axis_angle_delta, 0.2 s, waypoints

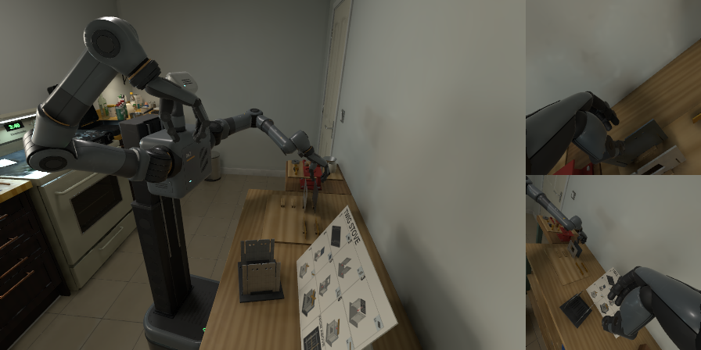R 338 -387 541, 1 4 -100, 80 60 3, 28, tips 16 24 123, 26 69 124, 6 69 125, -15 69 121. L 619 282 168, 0 1 -100, -98 -20 -1, 28, tips 17 -24 123, 25 -69 125, 6 -69 125, -15 -70 121. Camera 667 -893 710, -25 87 -42, 96 28 2

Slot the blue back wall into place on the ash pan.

right position: 0.0 0.0 0.0; gripper: 2.8; thumb: 0.1 0.0 0.0; index: 0.0 -0.1 0.0; middle: 0.0 0.0 0.0; ring: 0.0 0.0 0.0
left position: -0.1 -0.1 -1.3; rotation: -0.68 0.19 -0.71 0.7; gripper: 1.8; thumb: 0.0 -0.5 0.0; index: 0.0 0.5 0.0; middle: 0.0 0.5 0.0; ring: 0.0 0.5 0.0
